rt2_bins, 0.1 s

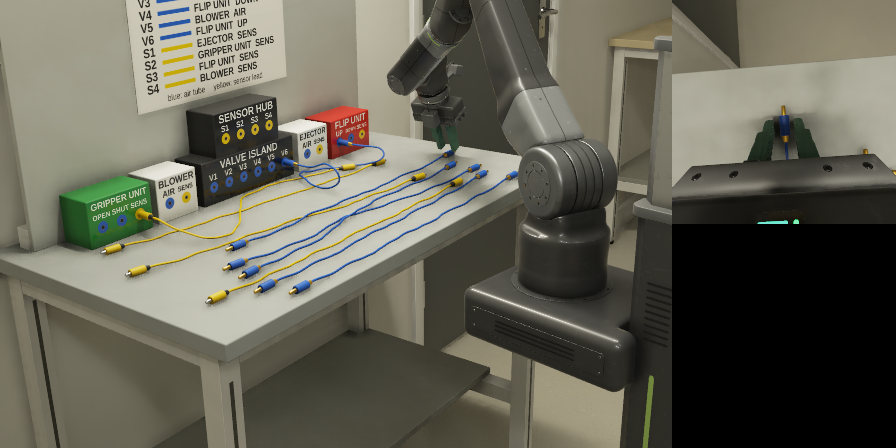R 593 -327 31, 6 -40 -91, -99 -15 0, 26. Base. Camera -733 1213 589, 70 -63 -35, -68 -73 -4

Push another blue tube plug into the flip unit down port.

0 128 128 125 128 128 128 196 128 128 128
